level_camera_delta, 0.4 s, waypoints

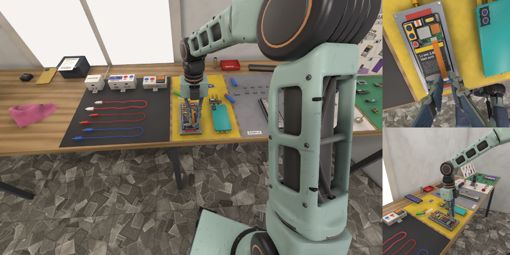R 12 536 459, 2 99 -12, 100 -1 7, 17. Base. Camera 595, 0 79 61, 100 0 0

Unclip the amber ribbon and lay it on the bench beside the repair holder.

R498504497500500500500
